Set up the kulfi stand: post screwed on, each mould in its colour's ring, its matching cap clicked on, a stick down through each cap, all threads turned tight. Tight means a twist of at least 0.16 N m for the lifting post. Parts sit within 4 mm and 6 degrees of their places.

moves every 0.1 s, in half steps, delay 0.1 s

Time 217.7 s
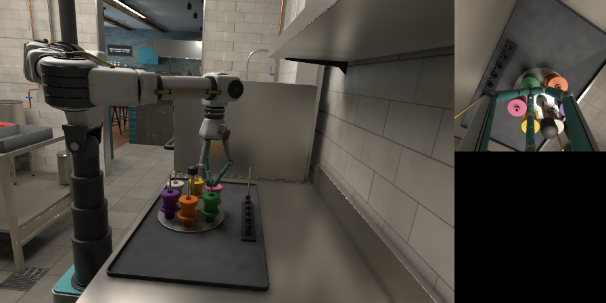C515 R494581447501600500400501506004t500492699i507504699m493505699e423508393

R498498502500498500500t500501500m502499500
R498498502500496500500t500501500i499500500m501500500
Rt500499500i501500500m499500500
R498496504t500498500i501501500m499501500
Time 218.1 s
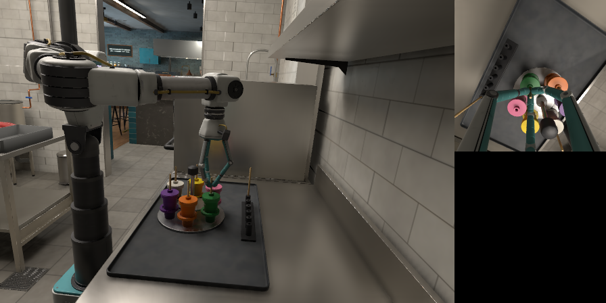C515 R494581447501600500400501504004t500492699i507505699m493505700e422508393

R498488504t500498500i502501500m498501500
R498474504t500497500i503501500m498501500
R498454502t500493500i506503500m494503500
R500438504t500493500i505503500m494503500
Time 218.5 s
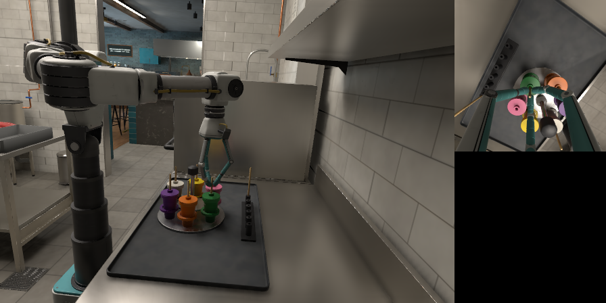C515 R494578447501600500400501504010t500489699i510506699m491506700e423507393

R511434513500502500500
R524438529500504502500
R545452552
R564462571
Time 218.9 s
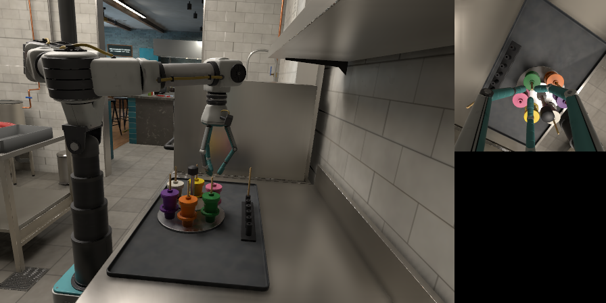C515 R496568449501600501400501505022t500483699i515508699m485509700e427503396

R577476582
R581486588498500500500
R581502588
R579516586
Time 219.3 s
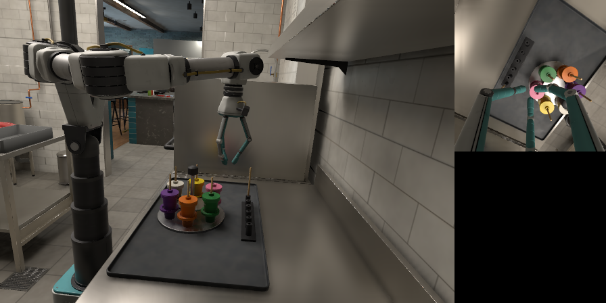C515 R509565462499600500400499506022t500483699i515508699m485509700e441502411

R572524578
R566526570
R553524557
R541520546
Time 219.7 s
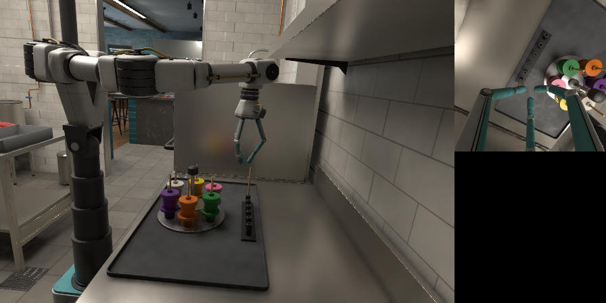C515 R522569475499600500400499506022t500483699i515508699m485509700e450503427

R522512529
hold
hold
hold
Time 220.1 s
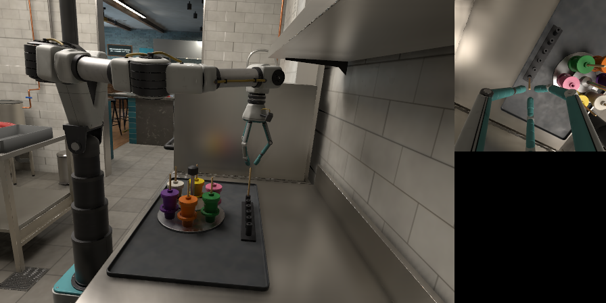C515 R526571480500600500400500506022t500483699i515508699m485509700e452503431

R500520500t500503500i498499500m502498500
R502544500t500505500i496498500m504497500
R502554500t500505500i496498500m504497500
R500548502t500505500i496498500m505497500
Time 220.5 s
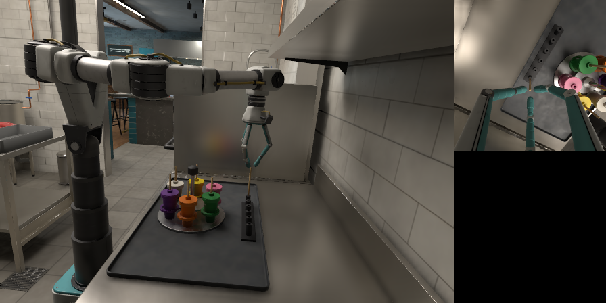C515 R527576479500600500400500506015t500487699i512507699m488507700e452506431

R498532502t500505500i496498500m505497500
R496520502t500505500i496498500m505497500
Rt500505500i496497500m505497500
Rt500501499i499499499m502499499
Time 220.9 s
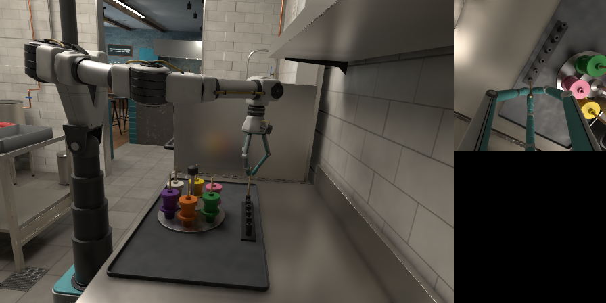C515 R527582479500600500400500506004t500492700i508505700m493504700e451508431

Rt500501499i497498498m503499498
hold
hold
R498478502
R498458502
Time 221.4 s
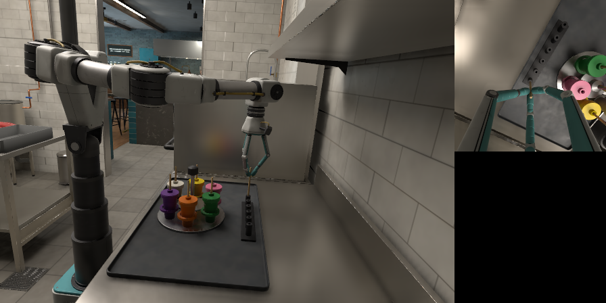C515 R527581479500600500400500506003t500492699i508505699m494503699e451508431

R498432502
R494422502
R480424495
R461434486
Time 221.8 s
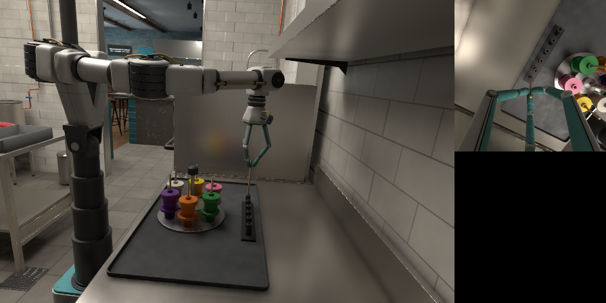C515 R526570479500600500400500506003t500492699i508505699m494503699e451503430

R439436477
R422432468
R410434465
R402444461
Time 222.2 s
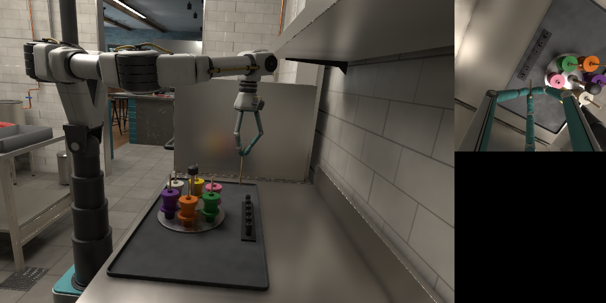C515 R515559474501600500400501506003t500492699i508505699m494503699e446499418

R402460461
R408472463
R422482470
R439490479
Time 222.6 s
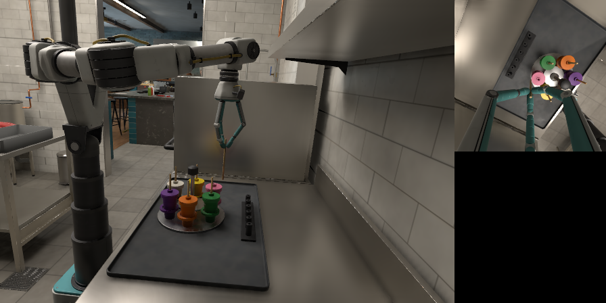C515 R499554467501600500400501506003t500492699i508505699m494503699e437498406

R463494490
R482496497
hold
hold
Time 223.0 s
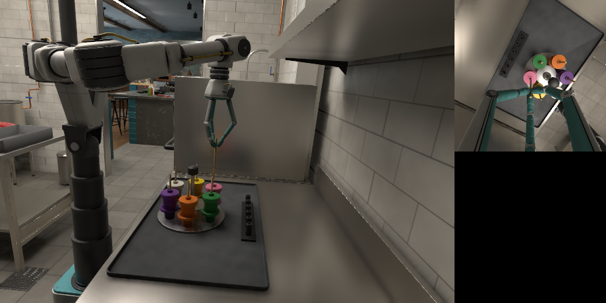C515 R495554466500600500400500506003t500492699i508505699m494503699e435498403

hold
R498506504498500498500
R498514506496500496500
R498522506496500496500
R498522506
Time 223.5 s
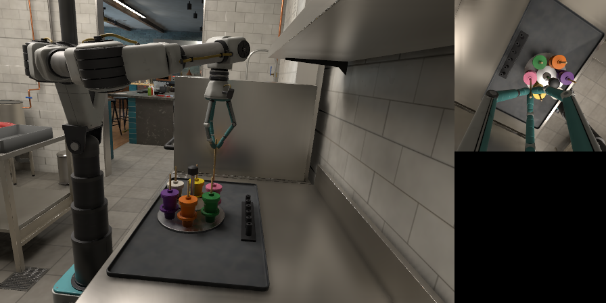C515 R495556466501600498400502506003t500492699i508505699m494503699e435499403

R498524504498500498500
R498522502
R498516502
hold
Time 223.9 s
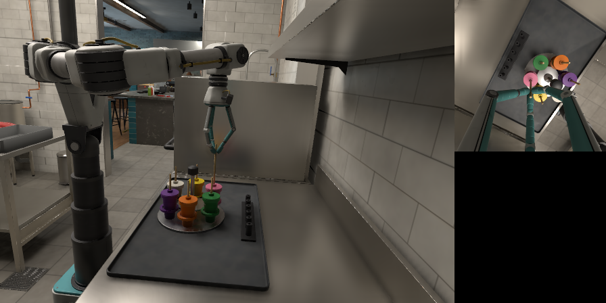C515 R495560466502600497400502506003t500492699i508505699m494503699e435500403

hold
hold
R498522502
R498548502
R498580502
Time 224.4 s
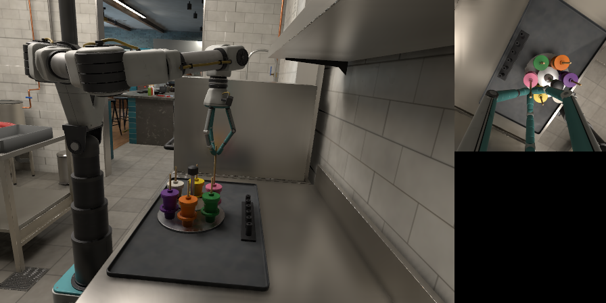C515 R495562466502600498400502506003t500492699i508505699m494503699e434502403

R498594502
R498588502m502500500
R496570502
R496540502
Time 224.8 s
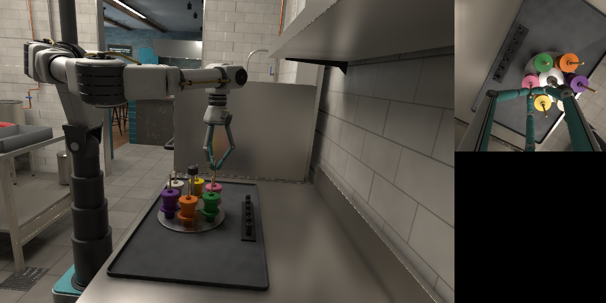C515 R495577466502600497400502506004t500492699i508505699m493504700e434509403

R498518502
R498504502
hold
hold
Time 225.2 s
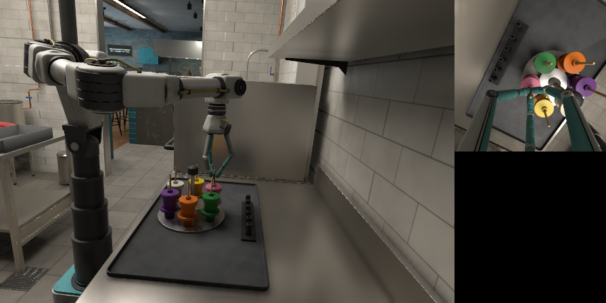C515 R495581466502600498400502506004t500492699i508505699m493504700e433510403

hold
R498498502500498500500t500501500i499500500m501500500
R498498502500496500500t500499500i501500500m499500500
Ri501500500m499501500
R498496502t500498500i501501500m498501500
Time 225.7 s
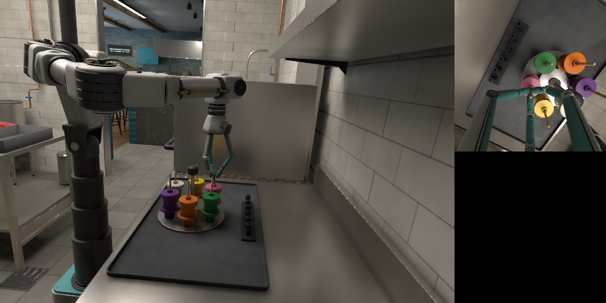C515 R495581466502600498400502504006t500492699i509505699m492504700e433510403

R498488502t500497500i502501500m498501500e498490496
R498474504t500495500i505503500m495503500
R498454504t500490500i509505500m491505500
R496438500t500486500i513507500m487507500
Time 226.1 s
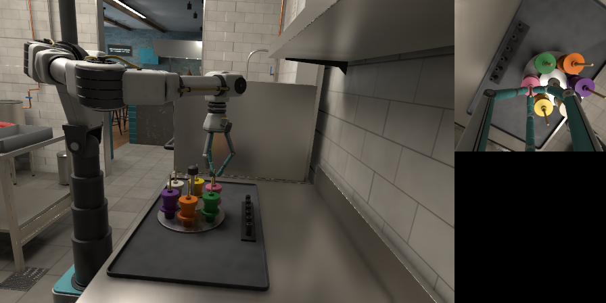C515 R495578466502600498400502504019t500485699i514508699m487507700e433508403

R489432485502502502500t500484500i515508500m486508500
R480436465504504504500t500484500i515509500m485509499
R471434442t500485500i513508500m487508499
R466428428i507504500
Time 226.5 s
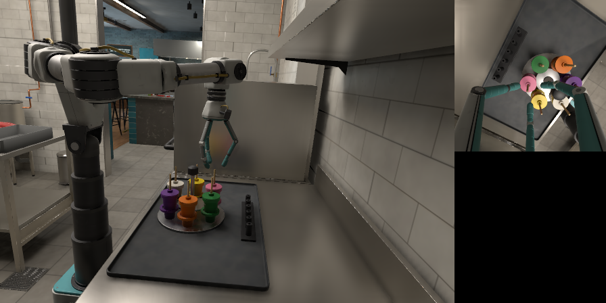C515 R493567461501600499400501506062t500463699i533519699m468518699e430503399

R461424418502500502500m496502500
R460422420
R462426424
R466436436
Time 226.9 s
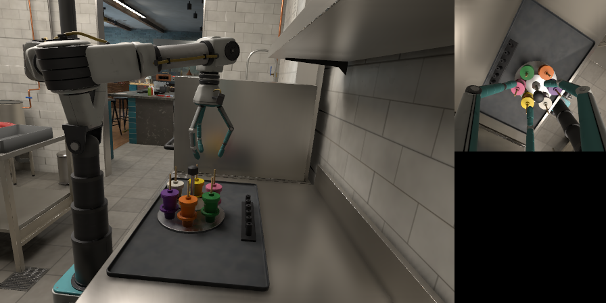C515 R487554447500600501400500506069t500459699i536520699m464520699e420499390

R473448449
R480462465
R487476481
hold
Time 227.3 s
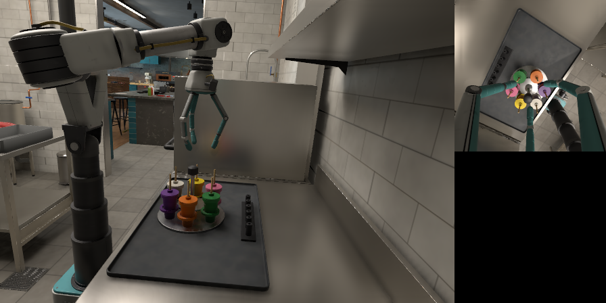C515 R483547440500600501400500506069t500459699i536520699m464520699e415496387

hold
hold
hold
hold
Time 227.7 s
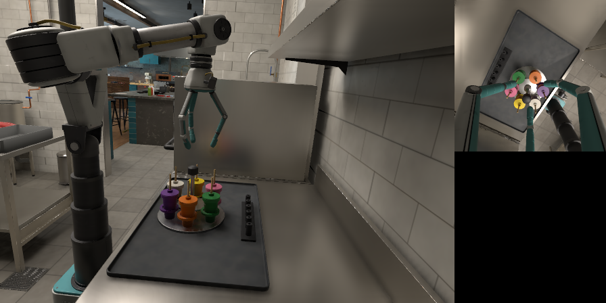C515 R483547439500600500400500506069t500459699i536520699m464520699e415496387

hold
hold
hold
hold
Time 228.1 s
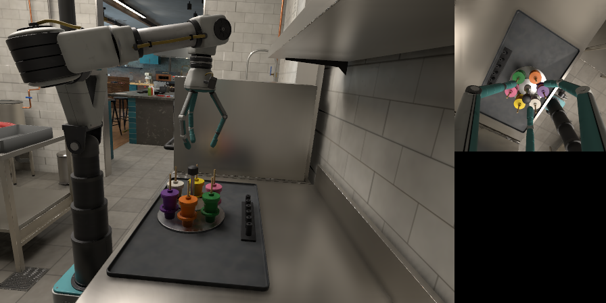C515 R483547439500600500400500506069t500459699i536520699m464520699e415496387

done
